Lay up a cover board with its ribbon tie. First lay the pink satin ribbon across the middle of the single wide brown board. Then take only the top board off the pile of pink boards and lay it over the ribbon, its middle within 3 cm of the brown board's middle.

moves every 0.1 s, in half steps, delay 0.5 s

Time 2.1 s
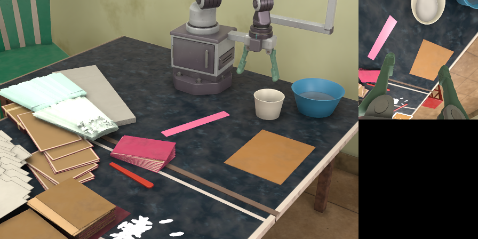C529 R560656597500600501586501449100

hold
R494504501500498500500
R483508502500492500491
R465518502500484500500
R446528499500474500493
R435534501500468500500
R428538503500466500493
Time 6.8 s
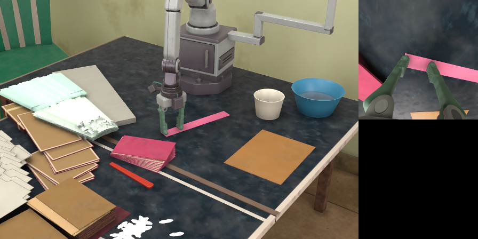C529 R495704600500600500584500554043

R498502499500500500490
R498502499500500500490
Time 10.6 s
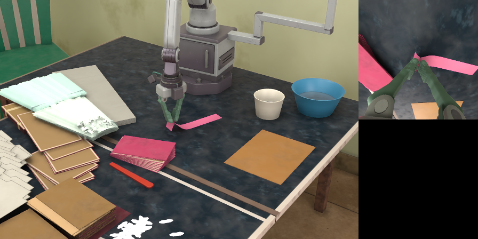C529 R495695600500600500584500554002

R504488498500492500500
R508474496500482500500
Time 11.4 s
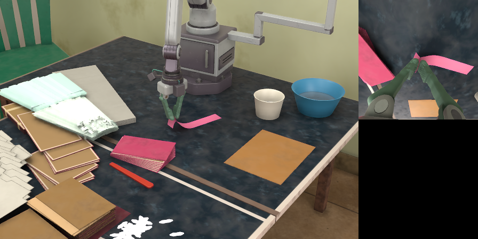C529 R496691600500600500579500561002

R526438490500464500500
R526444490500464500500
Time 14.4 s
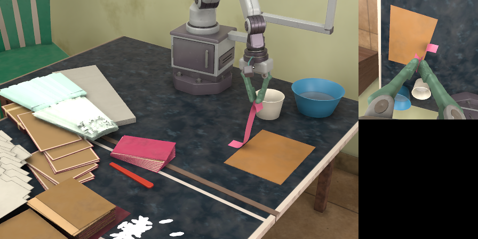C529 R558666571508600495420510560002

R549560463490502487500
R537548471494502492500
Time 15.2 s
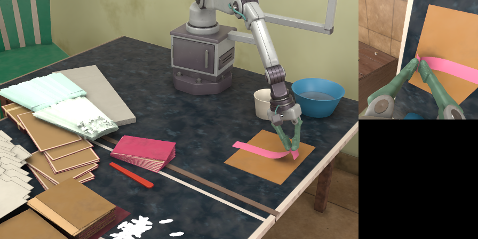C529 R583695552527594480425533556002

hold
R500496500
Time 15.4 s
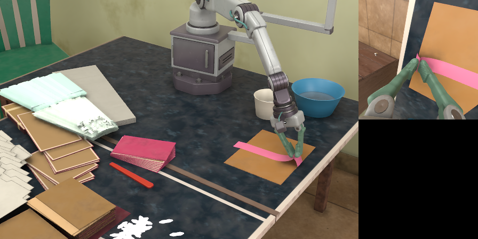C529 R585699551527594480424534556002

hold
hold
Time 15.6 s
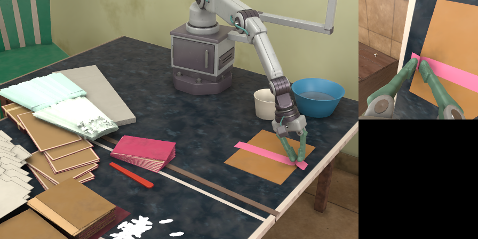C529 R586702550527594479425534556013

R496488499499502502500
R491474498496504502500
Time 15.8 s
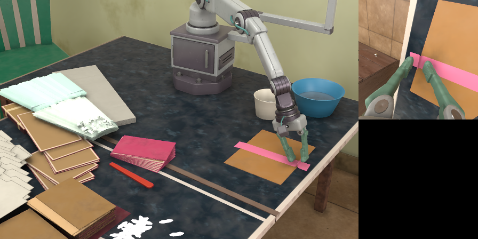C529 R587701550527594479425534556024

R480452496490506502500
R461436497489510504509
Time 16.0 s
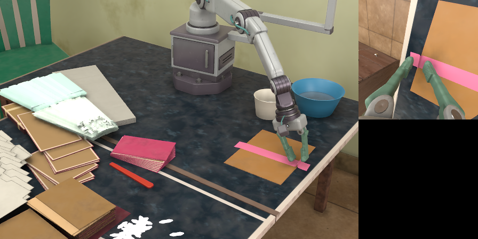C529 R587700550527594479425534556024

R436438496486514507500
R414450494484514507513
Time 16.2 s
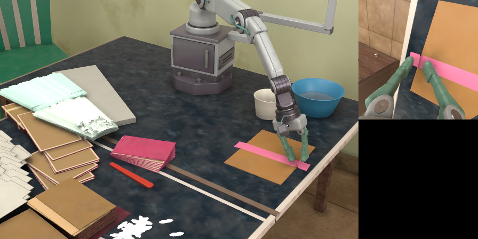C529 R586700550527594479425534556024

R400468492484514507500
R394484493485514509509
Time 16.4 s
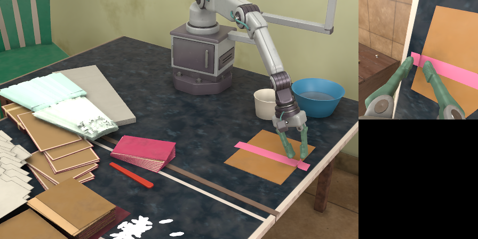C529 R585697550526594477426535557024

R390492495485514509500
R392492496485514509509
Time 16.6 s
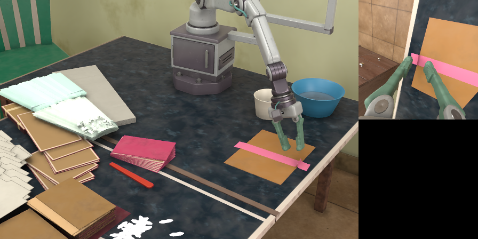C529 R580689549523593471427536558032

R390492495485514509500
R390492495485514509509
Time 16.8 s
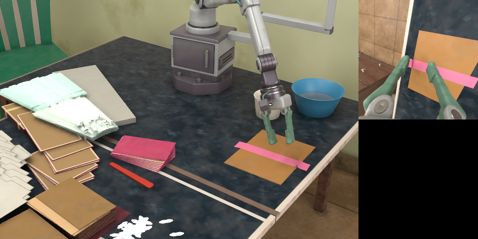C529 R570684548519591464429539559041

R390494495486514507500
R389492496486514507509
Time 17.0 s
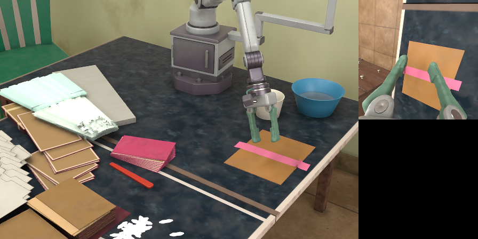C529 R558683548514589458431540561050

R386492497485512509500
R389492496485512509509
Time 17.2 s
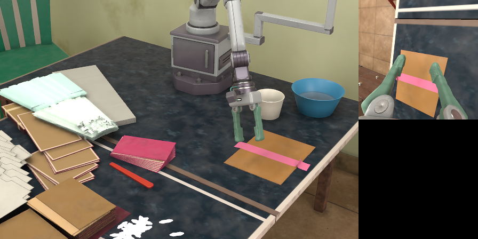C529 R547682547510587452434542562058

R389492496486514507500
R390492495486514507508
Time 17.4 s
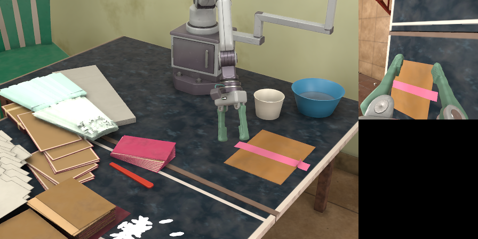C529 R535681547504585447436543563067

R392494496485514509500
R394496496485514509508
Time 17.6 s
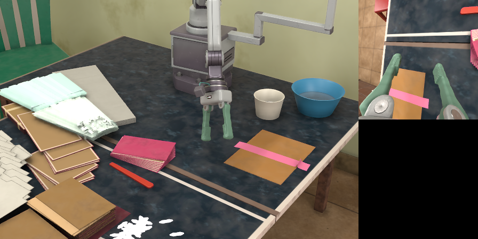C529 R524680546500582442438545564076

R404506496486514507500
R417518497488512505500
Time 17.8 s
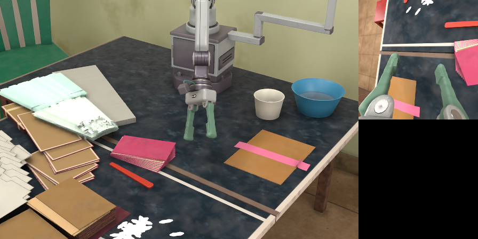C529 R512679546495578438439547564085

R442534498492506504500
R462542499
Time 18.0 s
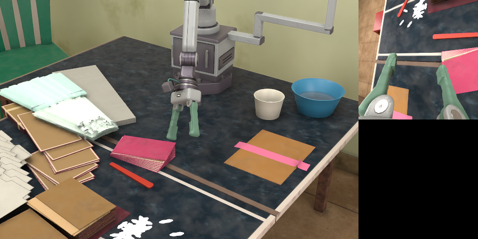C529 R500678545490575434441549565092

R480538499
R490528500
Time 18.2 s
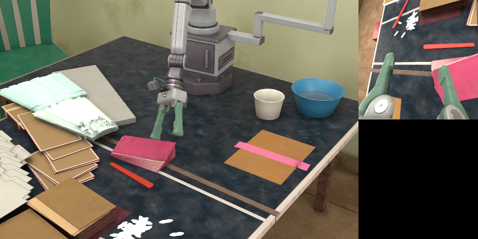C529 R489678545484571431443551565100

R497516500
hold
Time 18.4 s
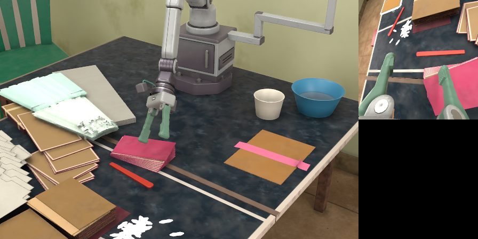C529 R481681544481567429445553565100

hold
hold
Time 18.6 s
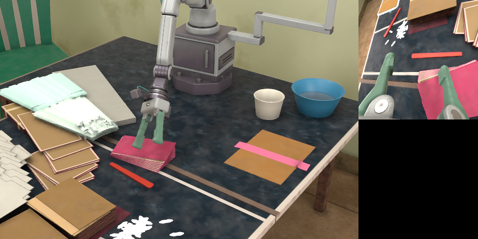C529 R477685544481567428445553564100

R500502500
R502504501500502500500
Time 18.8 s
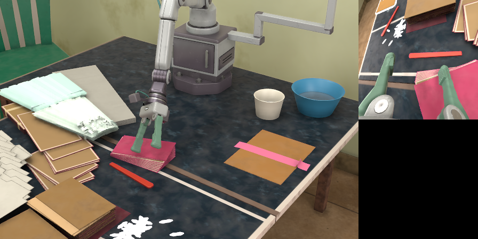C529 R476688544480567428445553564100

R502508501
R502510501
R500512500
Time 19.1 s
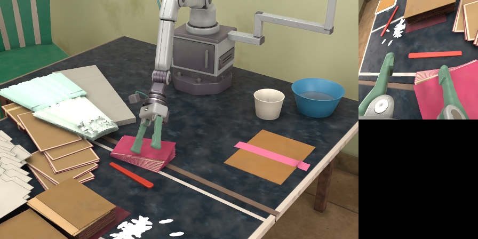C529 R476688544480567428445553564100

R500512500
R500512500
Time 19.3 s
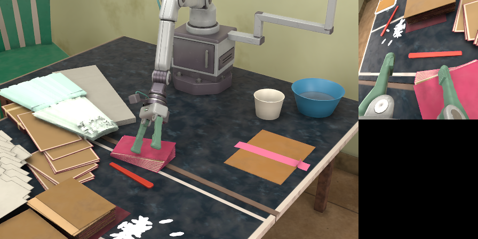C529 R476688544480567428445553565100

R500500500
hold
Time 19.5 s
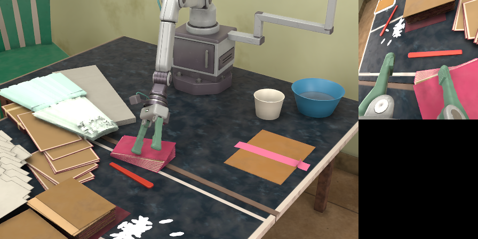C529 R477689544480567429445553565100

hold
hold
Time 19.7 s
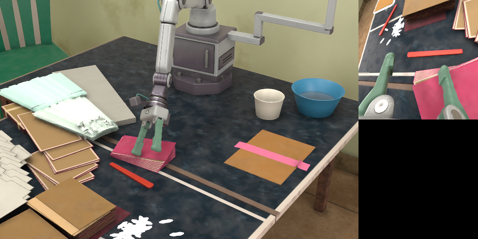C529 R477691544480567428445553565100

hold
hold
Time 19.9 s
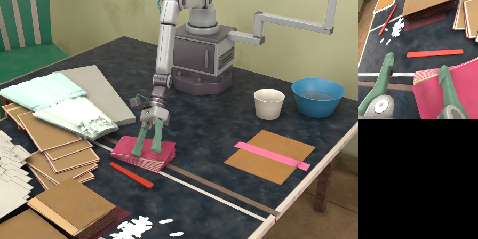C529 R477691544479567428445553565100

R498500493
R496500486
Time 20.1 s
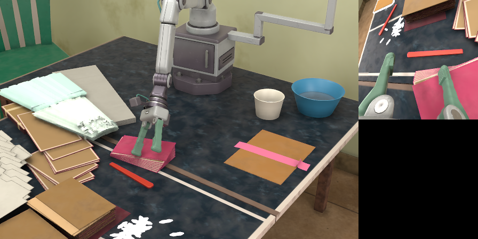C529 R477691544480567429445553565100

R498502490
R500502500
R504502511
R506502518
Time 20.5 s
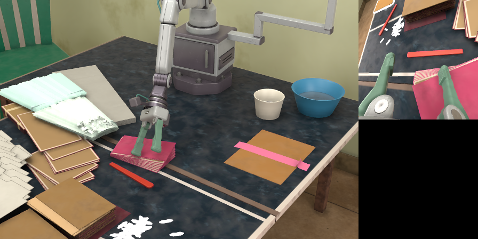C529 R477691544480567429445553565100

R505502522
R505502525
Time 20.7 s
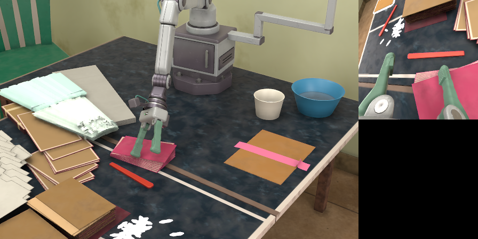C529 R476691542480567429445553565100

R507502526500500500500
R508502525
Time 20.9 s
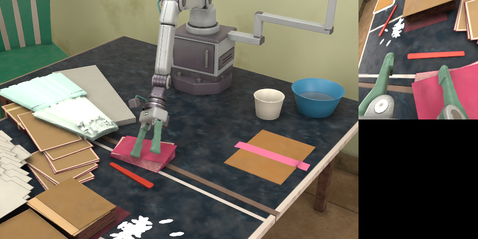C529 R476691543480567429445553565100

R508502519
R504502514
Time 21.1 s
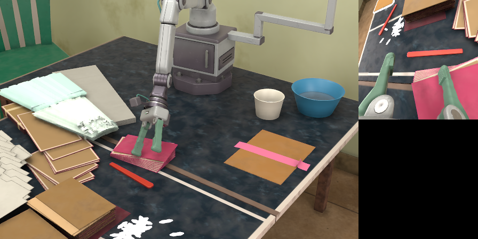C529 R477691545480567429445553565100

R504496508
R502492504
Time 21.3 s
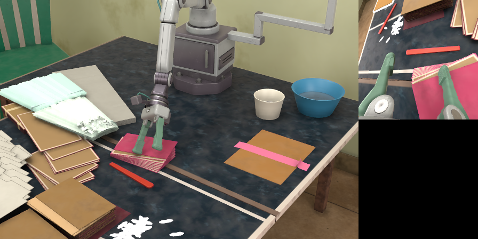C529 R477691548479567428445553565100

hold
hold
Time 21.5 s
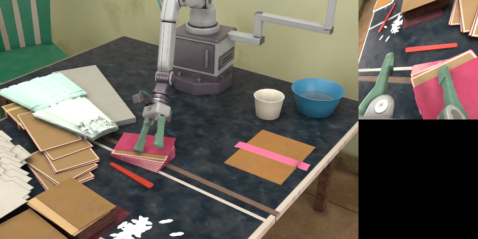C529 R478691550479567428445552565100

hold
R500500510497506495460
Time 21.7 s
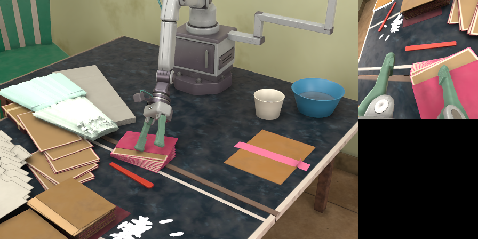C529 R479691551479567429445552565100

R500500526495510488460
R501500540490516481460
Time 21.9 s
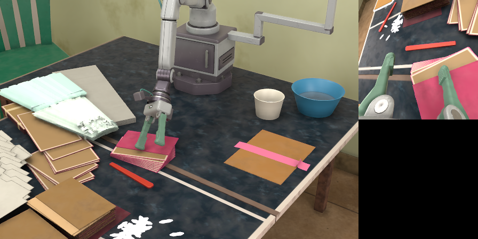C529 R479690552479567429445553565100

R502502548487520479460
R501502552486522476465
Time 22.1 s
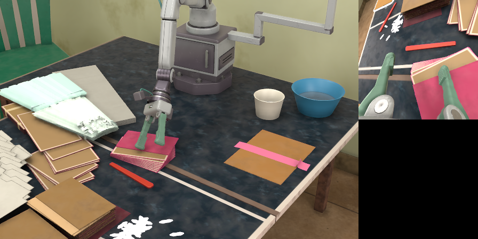C529 R479690552480567429445553565100

R501502552486522476500
R501502552486522476500
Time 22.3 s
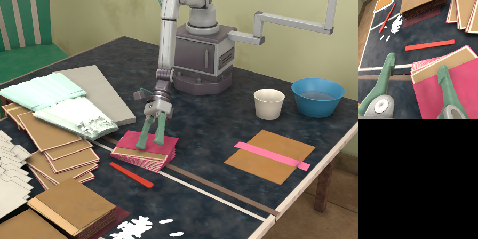C529 R479690553479566428448555566088

R502504554488522474500
R502504554488522474500
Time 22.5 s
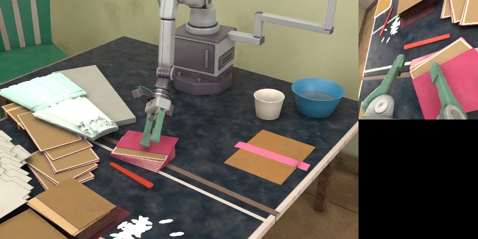C529 R479690558480565427457561566049

R501504552486522476500
R501504552486522476500
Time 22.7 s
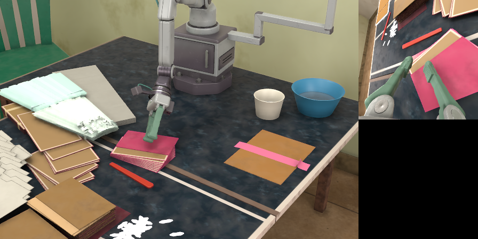C529 R479690564479563425469568566024

R502508548488520477500
R501520540491516482500
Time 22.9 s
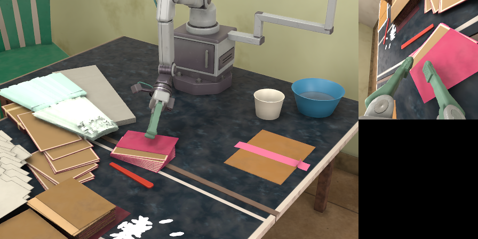C529 R479690570479561424481574564024

R500528531493512486500
R500530518
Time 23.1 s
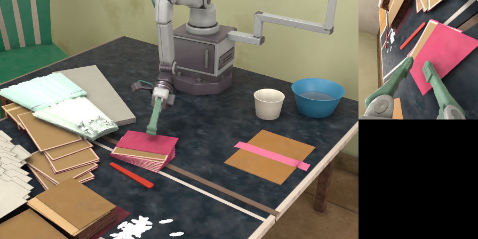C529 R480690576478559423494578562024

R501528508
R502516501
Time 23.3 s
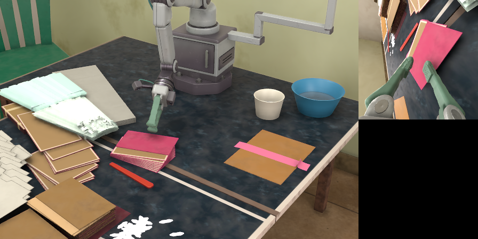C529 R480691581477557421506581558024

hold
R500500500
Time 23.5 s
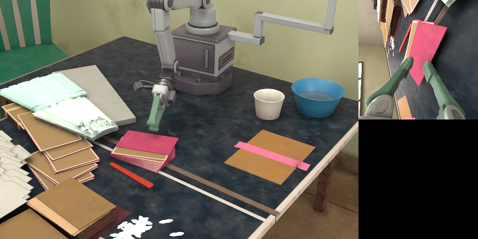C529 R480693585476556421514583555024

hold
hold
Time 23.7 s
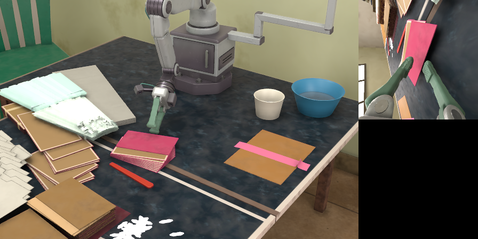C529 R480696587476556421517583553024

R503502497500502500500
R502504494
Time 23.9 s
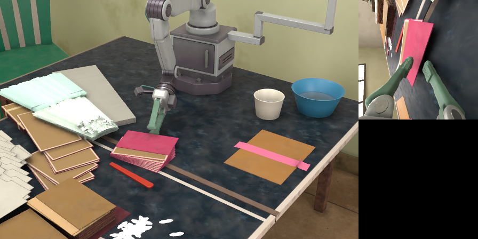C529 R480698587476556421516583553024

R501508496
R500512500
R502512501
R500510500
